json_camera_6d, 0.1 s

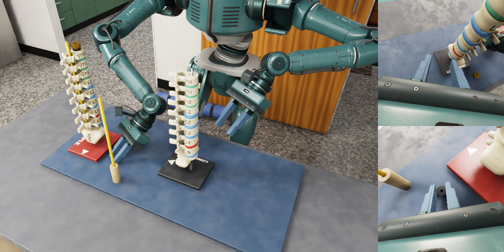R -234 97 975, -61 78 11, -54 -52 66, 20. L 100 1 827, -60 79 12, -54 -51 67, 40. Base. Camera 701, 0 -79 -61
{"right": {"position": [-0.234, 0.097, 0.975], "rotation": [-0.575, -0.344, -0.742, -0.544, -0.516, 0.661], "gripper": 0.020}, "left": {"position": [0.100, 0.001, 0.827], "rotation": [-0.588, -0.335, -0.736, -0.541, -0.514, 0.666], "gripper": 0.040}, "base": [0.000, 0.000, 0.000]}

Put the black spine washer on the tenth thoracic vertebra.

{"right": {"position": [-0.231, 0.073, 0.959], "rotation": [-0.573, -0.334, -0.748, -0.556, -0.513, 0.654], "gripper": 0.012}, "left": {"position": [0.100, 0.001, 0.827], "rotation": [-0.588, -0.334, -0.736, -0.541, -0.514, 0.666], "gripper": 0.040}, "base": [0.000, 0.000, 0.000]}
